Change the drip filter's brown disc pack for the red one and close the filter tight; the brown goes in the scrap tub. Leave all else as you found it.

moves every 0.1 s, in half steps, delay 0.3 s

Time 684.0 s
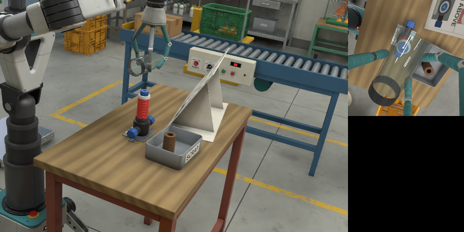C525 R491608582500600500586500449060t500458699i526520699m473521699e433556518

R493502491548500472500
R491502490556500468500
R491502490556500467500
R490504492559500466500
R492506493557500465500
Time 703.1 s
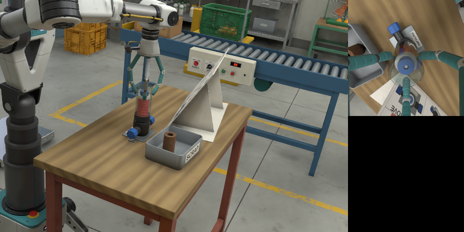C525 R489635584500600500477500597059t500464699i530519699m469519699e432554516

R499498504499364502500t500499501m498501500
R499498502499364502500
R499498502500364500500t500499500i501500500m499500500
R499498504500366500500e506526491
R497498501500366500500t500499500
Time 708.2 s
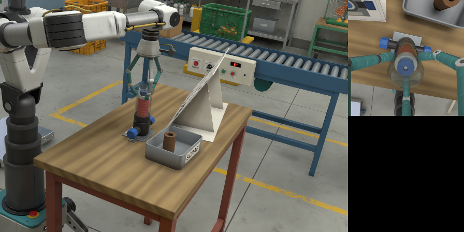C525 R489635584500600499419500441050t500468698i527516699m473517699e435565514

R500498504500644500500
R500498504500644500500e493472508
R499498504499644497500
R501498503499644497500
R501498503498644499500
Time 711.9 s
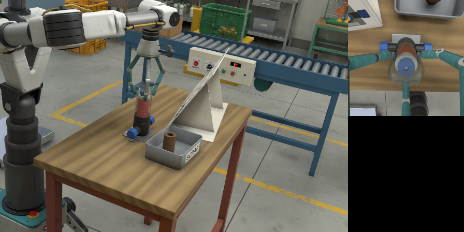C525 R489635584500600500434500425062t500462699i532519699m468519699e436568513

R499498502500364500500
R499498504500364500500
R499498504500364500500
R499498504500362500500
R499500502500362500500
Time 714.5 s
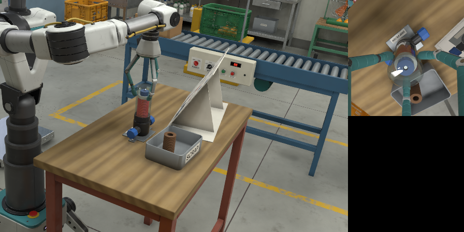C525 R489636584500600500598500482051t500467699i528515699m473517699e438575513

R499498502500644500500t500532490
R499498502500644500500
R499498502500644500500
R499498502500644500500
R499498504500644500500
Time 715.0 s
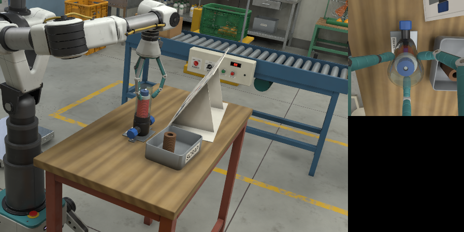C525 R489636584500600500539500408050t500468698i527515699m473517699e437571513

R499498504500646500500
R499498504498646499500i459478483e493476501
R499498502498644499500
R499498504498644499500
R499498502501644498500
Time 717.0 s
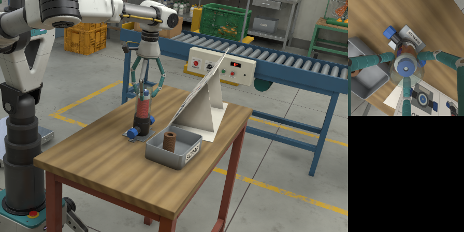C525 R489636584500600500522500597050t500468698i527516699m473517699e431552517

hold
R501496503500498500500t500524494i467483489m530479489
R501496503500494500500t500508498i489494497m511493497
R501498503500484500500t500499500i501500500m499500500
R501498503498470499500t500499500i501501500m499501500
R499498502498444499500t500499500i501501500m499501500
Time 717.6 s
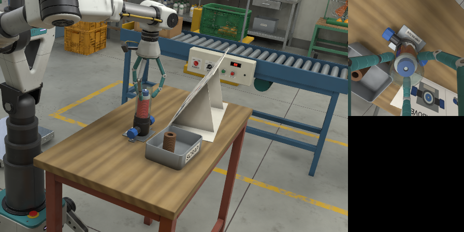C525 R489636584500600500526500596051t500468698i527516699m473517699e431552518

R499498502500416500500t500499500i501501500m498501500
R499498502500392500500t500498500i502500500m498501500
R499498502500376500500
R499498502500368500500t500500499
R499498504500364500500t500501500
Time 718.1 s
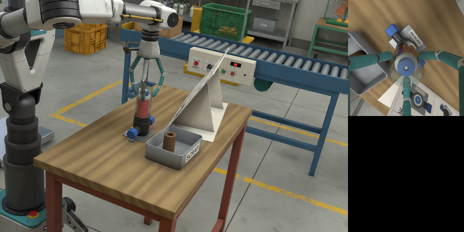C525 R489636584500600500483500599058t500465699i531518699m470519699e432555516

R499498504498362499500m499501500e509526495
R499498504498362499500t500499501i501501500m498500500
R497498503498362499500t500498501
R499498504499362502500
R499500504499364502500
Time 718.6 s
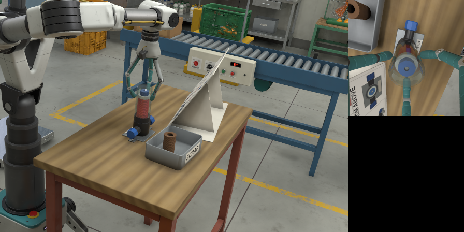C525 R489636584500600500414500551059t500465698i531518699m469520699e434561514

R499498502500364500500t500499500
R499498504500362500500
R499498502500362500500e504520495
R499498504500362500500m499500500
R499498504500364500500
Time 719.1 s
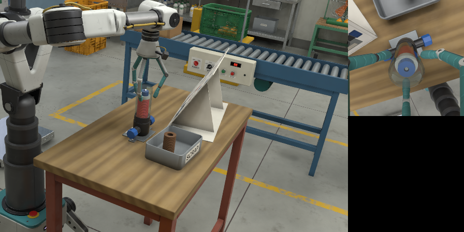C525 R489636584500600500410500456062t500462699i532519699m468519699e435567513

R499498504500364500500
R499500502500362500500
R499498502500362500500
R499498502500362500500
R499498504500362500500e503512499
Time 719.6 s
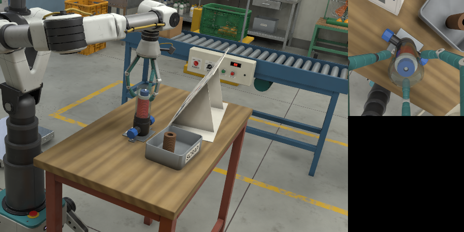C525 R489636584500600500497500400062t500462699i532519699m467519699e436571513

R499500504498362499500
R499498504498364499500
R499498504500366500500
R499498502499374502500
R499498502499386502500
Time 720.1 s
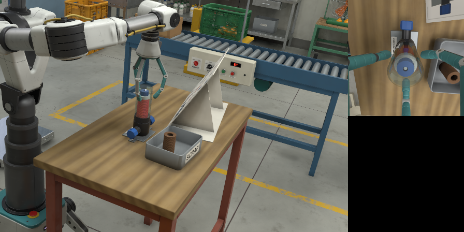C525 R489636584500600500576500435062t500462699i532519699m467519699e437573513

R499498502500410500500
R499498504500436500500
R499498504500464500500
hold
R499498504
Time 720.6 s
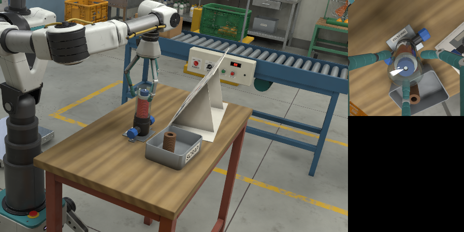C525 R489636584500600500599500511062t500462699i532519699m467519699e438576513

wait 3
Rt500502500i498499500m502499500
R499498502500504500500t500505500i496498500m504498500
R499498502500510500500
R499498502500520500500t500505500i496498500m504498500
R499498504498540499500t500499500i501500500m504497500
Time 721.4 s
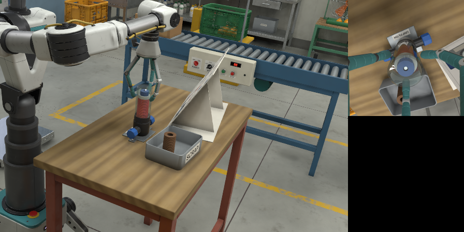C525 R489636584500600500598500522060t500463699i531518699m468519699e438577513

R499498504498562499500t500505499i494496499m506496499
R499500504500586500500t500518496i477488494m521487494
R499500504500608500500t500531490i462480486m535479486
R499498502500624500500t500534489i459477483m540475483e493486495
R501498503498636499500t500532490
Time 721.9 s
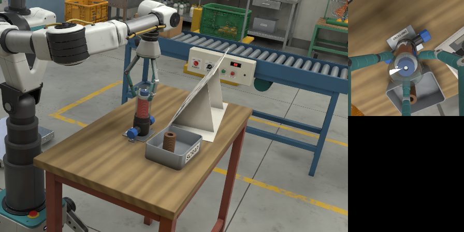C525 R489636584500600499600500496053t500466699i529516699m472517699e438576513

R501498503498640499500m539474483
R501498503501642498500
R499498502501644498500
R499498502501644498500
R499498502500644500500e494478500
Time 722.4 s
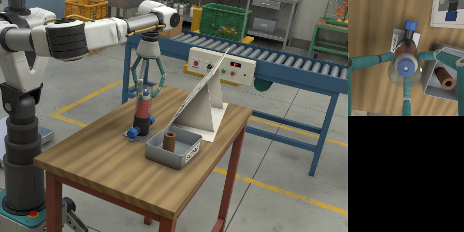C525 R489636584500600499558500419050t500469698i527516699m473518699e437572513

R499498502500642500500
R499498502500644500500
R499498502500642500500
R499498502500630500500
R499498504498616499500m540473482
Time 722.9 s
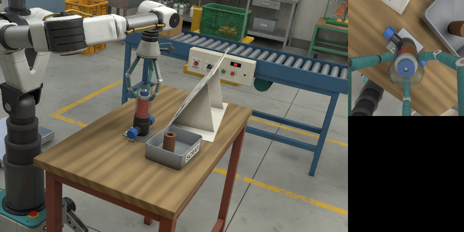C525 R489636584500600500451500413050t500469698i527516699m473518699e436568513

R499498504498598499500
R499498504498580499500
R499498502500560500500
R499498502500544500500
R499498502500536500500i459478483m539472483
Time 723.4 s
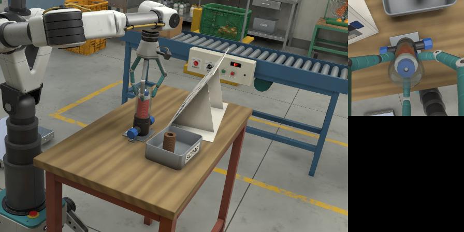C525 R489636584500600500405500470050t500469698i527516699m473518699e435565514

R499498502500532500500
R499496502500532500500
R499496502498530499500
R499498502498530499500
R499498504499530497500
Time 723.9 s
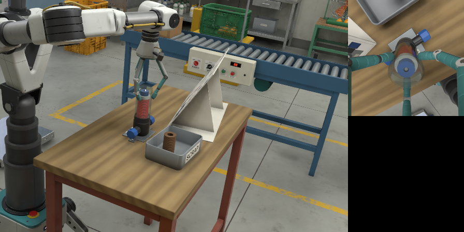C525 R489637584500600500400500501050t500469698i528516699m473517699e435564514

R499498502501532498500i457480483m538472483
R499496502500532500500
R499496502500526500500
R499496502500520500500
R499496502500514500500
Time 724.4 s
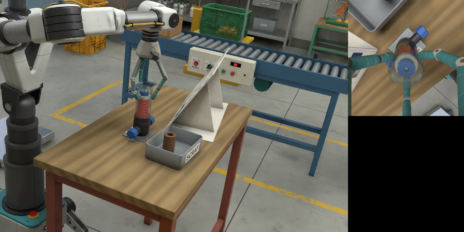C525 R489637584500600500402500522050t500469698i528515699m473518699e434563514

R499498502500512500500i456482483m537471483
R499498502498512499500
R499496502498514499500e497492501
R499496502498514499500t500530491i455483483m536469483
R499496502500514500500
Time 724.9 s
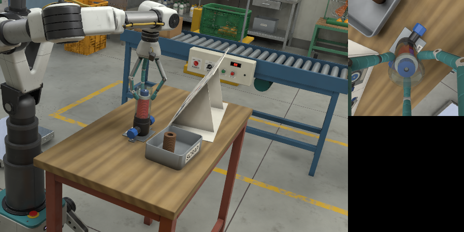C525 R489637584500600500406500533050t500469698i529515699m474518699e434563514

R499498502500498500500i454485483m534468483
Ri453486482m533467483
hold
Ri453486482m534467483
hold
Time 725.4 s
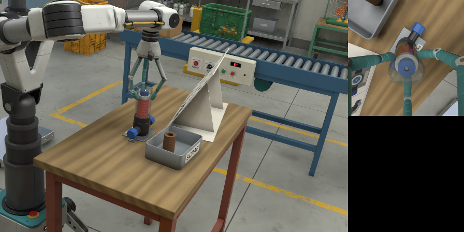C525 R489637584500600500406500535050t500469698i530514699m475519699e434562514

Rt500522494i468487490m526479490
R499498502500506500500t500506499i490497498m507493498
R499498502501508498500t500499500i501500500m499500500
R497498501501510498500t500499500i501501500m499500500
Rt500498500m498500500
R499494504500508500500t500498500i501501500m498500500
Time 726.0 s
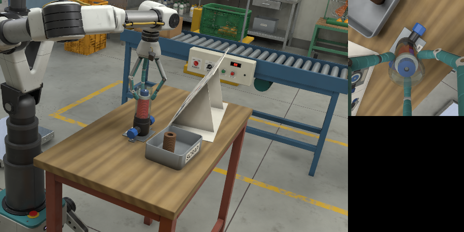C525 R489636584500600500406500534052t500468698i531515699m474519699e434562514

R499488504500506500500t500494500i504504500m494501500
R499476504t500488500i509507500m489504500
R499460504t500485501i512509500m486506500
R499438504t500489501m490504500
R494418504
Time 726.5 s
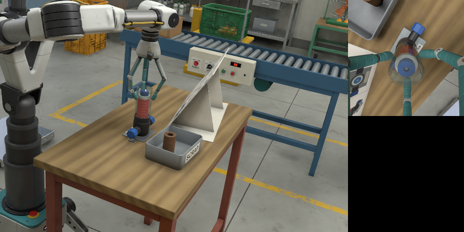C525 R489636584500600500408500540063t500462699i534518699m468521699e434561514

R478402502m498500500
R456392497
R431392494
R413398491
R400414490
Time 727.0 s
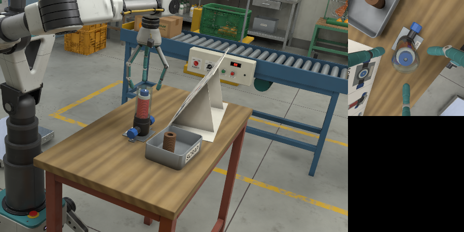C525 R487621584501600500408500540089t500449700i544525699m456526699e430554514

R400434490
R419466491
R444492495
R470504499
hold
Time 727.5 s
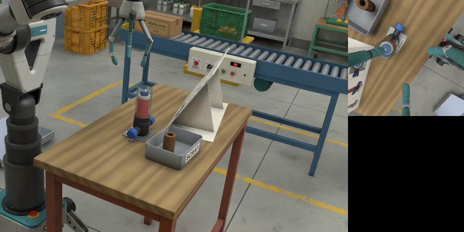C525 R469603582501600500408501540089t500449700i544525699m456526699e420545508

hold
hold
hold
hold
hold
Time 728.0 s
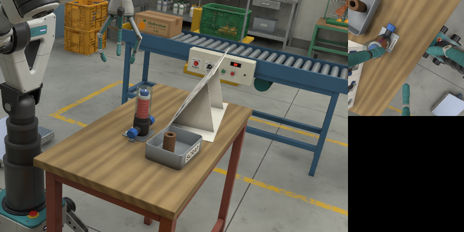C525 R464603581501600500408500540089t500449700i544525699m456526699e418545506

hold
hold
hold
hold
hold
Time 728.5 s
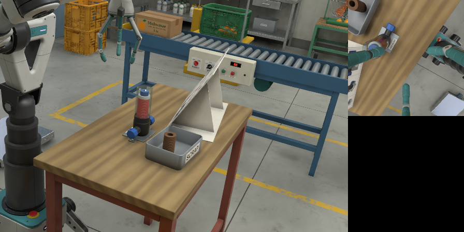C525 R464603581500600500408500540089t500449700i544525699m456526699e418545506

hold
hold
hold
hold
hold
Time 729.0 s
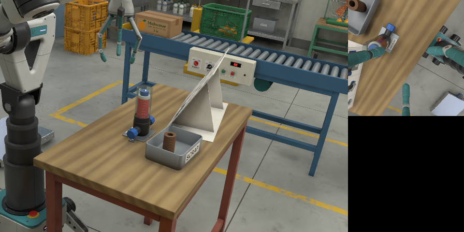C525 R464603581500600500408500540089t500449700i544525699m456526699e418545506

done
